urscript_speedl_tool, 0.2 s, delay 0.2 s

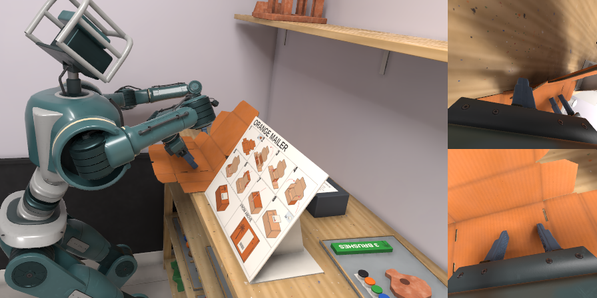R -75 570 1281, 61 77 18, 28 0 -96, 60. L -40 541 1522, 29 83 -48, 17 -54 -83, 0. Base. Camera 1408, 3 37 93, 100 -8 0

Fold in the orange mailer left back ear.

speedl(in_tool([0.000, 0.000, 0.000, 0.00, 0.00, 0.00]), a=5) # right
rq_move(117) # right
speedl(in_tool([-0.039, 0.136, 0.007, 0.59, 0.02, 0.01]), a=5) # left
rq_move(255) # left
set_base([0.000, 0.000, 0.00])
